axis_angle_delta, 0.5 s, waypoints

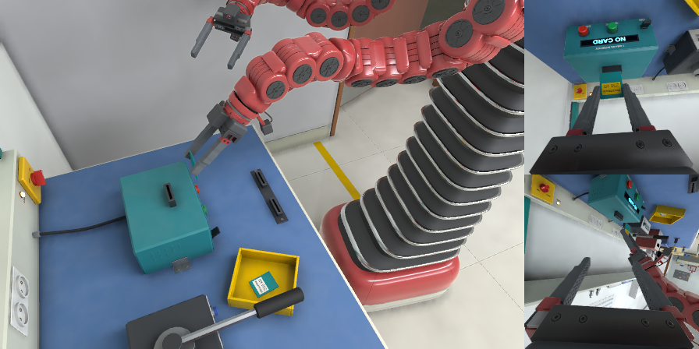R 673 -37 302, 52 80 -29, -85 50 -14, 80. L 749 182 192, 71 14 -69, -19 98 1, 41. Camera 713 752 758, -13 -66 -74, -98 19 0

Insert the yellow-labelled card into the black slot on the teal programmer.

right position: 0.0 0.1 0.0; rotation: 0.74 -0.37 0.56 0.1
left position: 6.2 1.6 -2.0; rotation: -0.23 0.88 -0.41 1.3; gripper: 3.1
